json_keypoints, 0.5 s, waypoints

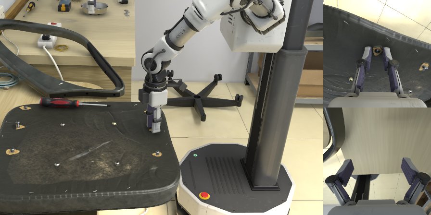R 680 -248 239, 0 0 -100, 0 -100 0, 96. L 438 464 92, -1 0 -100, -38 93 0, 24. Camera 516 1561 767, -8 -87 -49, -100 6 5
{"right": {"points": [679.8, -247.2, 359.4, 679.6, -189.6, 239.3, 679.5, -305.6, 239.6]}, "left": {"points": [438.8, 464.9, 212.2, 429.7, 484.8, 92.2, 446.2, 443.9, 92.2]}}

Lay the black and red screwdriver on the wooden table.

{"right": {"points": [679.6, -247.2, 359.4, 679.5, -189.5, 239.3, 679.4, -305.5, 239.5]}, "left": {"points": [469.1, 453.3, 264.0, 458.4, 468.1, 143.0, 490.3, 432.2, 145.4]}}
